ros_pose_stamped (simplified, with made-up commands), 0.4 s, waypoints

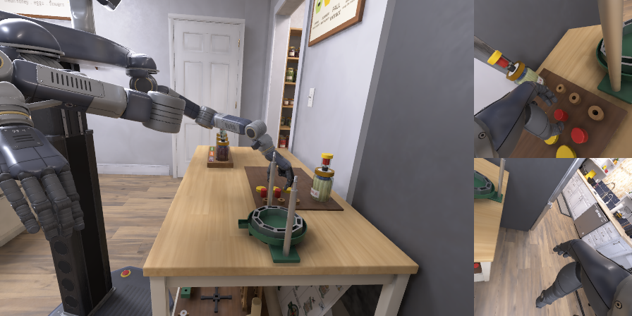R 321 -398 209, 0 0 -100, 96 -30 0, 96, tips 15 -12 123, 21 106 124, 4 106 125, -13 107 122, -28 104 102. L 667 197 62, 0 0 -100, -99 12 0, 42, tips 15 -18 124, 24 -75 126, 6 -76 125, -10 -40 66, -22 -40 59. Base. Camera 661 -646 406, -19 94 -28, 98 21 5
right_pose: {position: {x: 0.3209, y: -0.3982, z: 0.2086}, orientation: {x: 0.805, y: 0.593, z: 0.002, w: 0.001}}
right_gripper: {position: 0.0960}
right_thumb: {thumb_x: 0.0150, thumb_y: -0.0120, thumb_z: 0.1231}
right_index: {index_x: 0.0211, index_y: 0.1057, index_z: 0.1242}
right_middle: {middle_x: 0.0039, middle_y: 0.1063, middle_z: 0.1253}
right_ring: {ring_x: -0.0125, ring_y: 0.1067, ring_z: 0.1216}
right_little: {little_x: -0.0282, little_y: 0.1044, little_z: 0.1022}
left_pose: {position: {x: 0.6667, y: 0.1972, z: 0.0623}, orientation: {x: -0.663, y: 0.749, z: 0.000, w: 0.002}}
left_gripper: {position: 0.0423}
left_thumb: {thumb_x: 0.0150, thumb_y: -0.0179, thumb_z: 0.1243}
left_index: {index_x: 0.0240, index_y: -0.0749, index_z: 0.1255}
left_middle: {middle_x: 0.0062, middle_y: -0.0756, middle_z: 0.1253}
left_ring: {ring_x: -0.0100, ring_y: -0.0405, ring_z: 0.0657}
left_little: {little_x: -0.0217, little_y: -0.0395, little_z: 0.0591}
base: {forward: 0.0000, left: 0.0000, turn_left: 0.000}

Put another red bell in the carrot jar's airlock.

right_pose: {position: {x: 0.3210, y: -0.3984, z: 0.2085}, orientation: {x: 0.805, y: 0.594, z: 0.001, w: 0.001}}
right_thumb: {thumb_x: 0.0149, thumb_y: -0.0120, thumb_z: 0.1231}
left_pose: {position: {x: 0.6673, y: 0.1987, z: 0.0625}, orientation: {x: -0.663, y: 0.748, z: 0.000, w: 0.002}}
left_thumb: {thumb_x: 0.0151, thumb_y: -0.0180, thumb_z: 0.1243}
left_index: {index_x: 0.0240, index_y: -0.0746, index_z: 0.1256}
left_middle: {middle_x: 0.0062, middle_y: -0.0761, middle_z: 0.1254}
left_ring: {ring_x: -0.0098, ring_y: -0.0401, ring_z: 0.0652}
left_little: {little_x: -0.0214, little_y: -0.0394, little_z: 0.0584}
base: {forward: 0.0000, left: -0.0002, turn_left: 0.000}
